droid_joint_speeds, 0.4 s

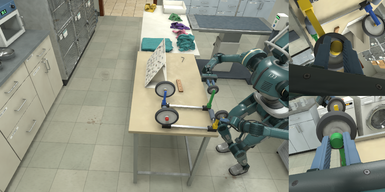R joints 35 59 -44 116 -38 31 -75, 439 -88 997, 26 96 -1, 96 -26 -1, 22. L joints 85 67 -83 89 -43 59 67, 526 240 996, 25 -81 -53, 74 -20 64, 22. Torso joints 328. Base. Camera 1199 917 1882, -19 -73 -66, -98 22 4

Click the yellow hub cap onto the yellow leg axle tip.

[0.05, -0.06, -0.06, -0.01, -0.06, -0.05, 0.04, 0.99, -0.02, -0.02, 0.01, 0.03, 0.02, -0.03, 0.01, 0.99, 0.000, 0.000, 0.000, 0.000]
